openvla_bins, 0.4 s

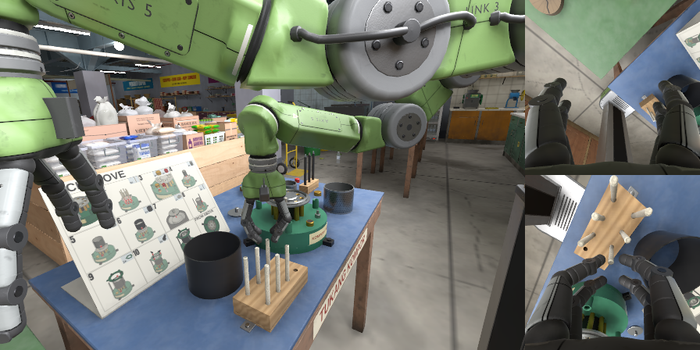R 8 131 587, 4 96 28, -100 5 -2, 18, tips 18 -17 147, 18 17 147, -18 17 147, -18 -17 147. L -191 72 232, 4 96 28, -15 -27 95, 126, tips 18 74 147, 18 -74 147, -18 -74 147, -18 74 147. Base. Camera 1186, -4 -96 -28

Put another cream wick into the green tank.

128 137 131 128 128 129 37 128 128 128 128 128 128 128 128 128 128 128 128 128 128 128 128 128 128 255 128 128 128 128 128 128 128 128 128 128 128 128 128 128 128
